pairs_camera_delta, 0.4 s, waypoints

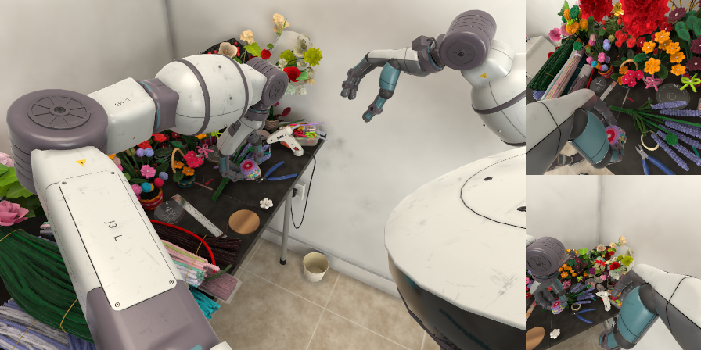R 225 -171 862, -43 71 55, -32 -69 65, 73, tips 22 11 154, 30 105 155, 6 105 154. L -40 -28 979, 30 60 74, 86 -51 6, 38, tips 22 -31 153, 30 -88 154, 6 -90 154. Camera 750, 1 -73 -68

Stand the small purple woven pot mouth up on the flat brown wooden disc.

R: position x=-52 y=+17 z=-4 rotation rx=-3.2 ry=-13.3 rz=+11.4 grip=-4 thumb thumb_x=+0 thumb_y=+2 thumb_z=+0 index index_x=+0 index_y=-2 index_z=+0 middle middle_x=+0 middle_y=-2 middle_z=+0 | L: position x=+0 y=-30 z=-39 rotation rx=+7.7 ry=+13.6 rz=-11.2 grip=-16 thumb thumb_x=+1 thumb_y=-7 thumb_z=-1 index index_x=+0 index_y=+6 index_z=+0 middle middle_x=+0 middle_y=+4 middle_z=+0
